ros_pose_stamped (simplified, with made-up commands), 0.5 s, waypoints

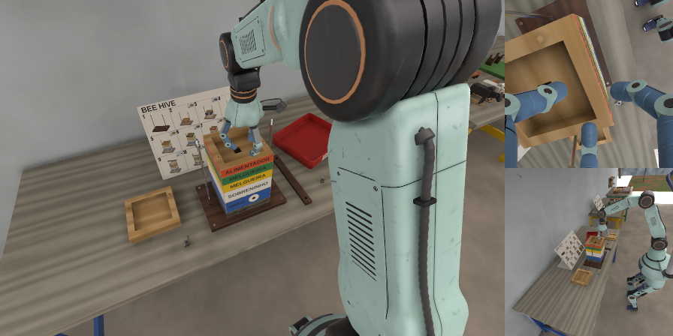R 471 -88 1072, 0 -2 -100, -53 85 -2, 49, tips 0 -32 146, 28 16 146, -28 17 146. Base. Camera 39 167 1521, 57 -37 -74, -54 -84 0
pose: {position: {x: 0.4713, y: -0.0881, z: 1.0720}, orientation: {x: -0.275, y: 0.962, z: -0.009, w: 0.000}}
gripper: {position: 0.0491}
thumb: {thumb_x: 0.0000, thumb_y: -0.0324, thumb_z: 0.1464}
index: {index_x: 0.0278, index_y: 0.0165, index_z: 0.1463}
middle: {middle_x: -0.0283, middle_y: 0.0169, middle_z: 0.1461}
base: {forward: 0.0000, left: 0.0000, turn_left: 0.000}

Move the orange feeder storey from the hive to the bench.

pose: {position: {x: 0.4843, y: -0.0175, z: 1.0534}, orientation: {x: -0.316, y: 0.949, z: 0.001, w: 0.002}}
gripper: {position: 0.0490}
thumb: {thumb_x: 0.0000, thumb_y: -0.0322, thumb_z: 0.1464}
index: {index_x: 0.0277, index_y: 0.0165, index_z: 0.1463}
middle: {middle_x: -0.0280, middle_y: 0.0167, middle_z: 0.1461}
base: {forward: 0.0001, left: 0.0000, turn_left: 0.000}
